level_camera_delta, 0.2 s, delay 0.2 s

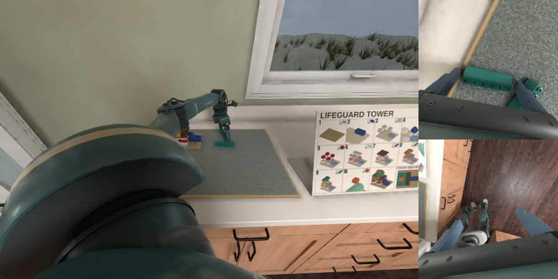R 445 34 -123, 0 100 0, 54 0 -84, 110. L 83 470 691, 21 98 6, 27 0 -96, 110. Base. Head 57 37. Camera 499, 0 60 80, 100 0 0

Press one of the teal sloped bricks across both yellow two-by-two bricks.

R500500500 L500500500500500500459
